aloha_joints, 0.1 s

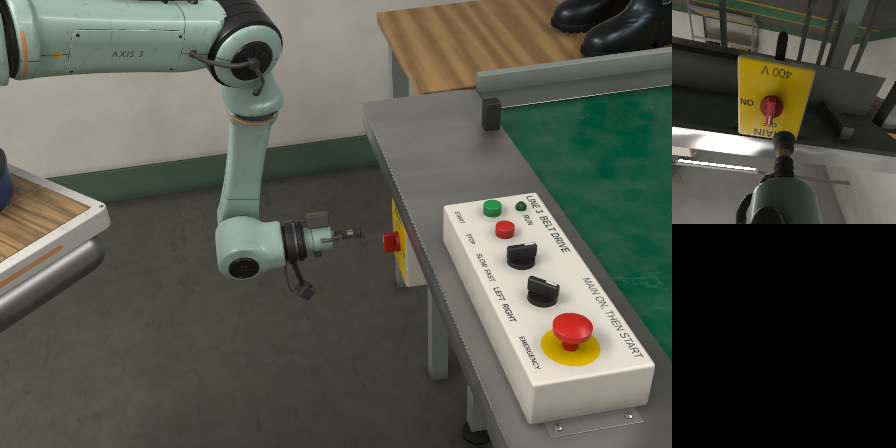R joints 20 99 19 85 21 -102 -39, 790 -267 688, 71 -71 0, 65 65 -40, 40. Camera -72 -905 1436, 64 52 -56, 59 -81 -7
[0.350, 1.733, 0.333, 1.486, 0.368, -1.772, -0.685, 1.00]

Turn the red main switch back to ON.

[0.361, 1.729, 0.320, 1.444, 0.352, -1.721, -0.692, 1.00]
